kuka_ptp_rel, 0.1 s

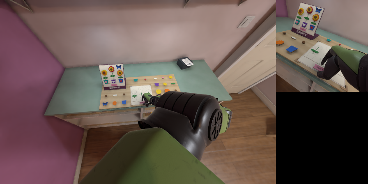R joints -40 42 112 -33 78, 313 -339 36, 21 26 -94, 83 -56 3, 14, tips 15 27 124, 15 68 125, 6 43 73, -10 40 66. Torso joints 814. Base. Head -46 57. Camera 98 -51 756, 37 -39 -84, -72 -69 0

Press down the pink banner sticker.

PTP_REL {A1 0.79, A2 -1.12, A3 0.89, A4 -3.44, A5 -2.45}
GRIP(14.0)
